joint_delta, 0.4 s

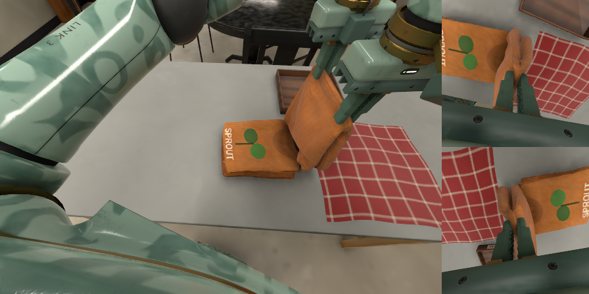R joints 131 29 -101 109 144 -103 85, 454 -97 228, 5 -1 -100, -41 91 -3, 7. L joints 112 -4 -80 53 139 -125 -52, 572 -44 229, -1 -5 -100, 43 -90 4, 7. Torso joints 237. Base. Camera 175 27 456, 49 21 -84, 39 -92 0

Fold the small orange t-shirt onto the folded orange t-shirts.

R504460495504491514530501 L484567507606490524519501 B500500500
